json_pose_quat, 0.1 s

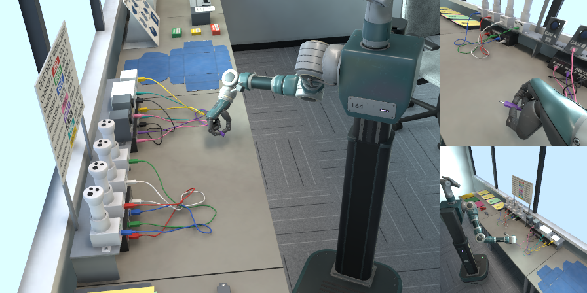R -70 -556 47, 27 32 -91, 77 -64 0, 0, tips 18 35 106, 19 56 107, 7 44 65, -10 41 57, -21 40 52. Base. Camera 1439 216 1168, -73 -38 -57, -43 90 -5
{"arm": {"position": [-0.070, -0.556, 0.047], "rotation": [0.092, -0.885, -0.413, -0.195], "gripper": 0.000, "thumb": [0.018, 0.035, 0.106], "index": [0.019, 0.056, 0.107], "middle": [0.007, 0.044, 0.065], "ring": [-0.010, 0.041, 0.057], "little": [-0.021, 0.040, 0.052]}, "base": [0.000, 0.000, 0.000]}

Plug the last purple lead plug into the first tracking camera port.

{"arm": {"position": [-0.042, -0.541, 0.058], "rotation": [0.090, -0.890, -0.401, -0.197], "thumb": [0.018, 0.041, 0.103], "index": [0.019, 0.050, 0.104], "middle": [0.007, 0.045, 0.064], "little": [-0.021, 0.041, 0.052]}}
